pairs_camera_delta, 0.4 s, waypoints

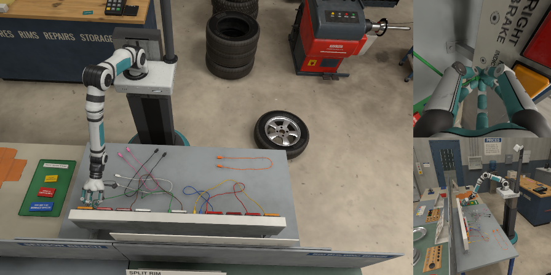R -579 349 1387, -16 99 4, -64 -7 -77, 5, tips 0 -16 145, 7 -5 140, 5 5 139, -5 7 141, -15 2 143. Base. Camera 2393, 4 -54 -84

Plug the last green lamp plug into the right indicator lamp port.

position x=+3 y=+6 z=+5 rotation rx=-0.2 ry=-0.2 rz=+0.1 grip=+2 thumb thumb_x=+0 thumb_y=+23 thumb_z=-16 index index_x=-17 index_y=+15 index_z=-16 middle middle_x=-13 middle_y=-16 middle_z=-16 ring ring_x=+14 ring_y=-20 ring_z=-19 little little_x=+33 little_y=-8 little_z=-23 | base forward=+0 left=+0 turn_left=+0.0
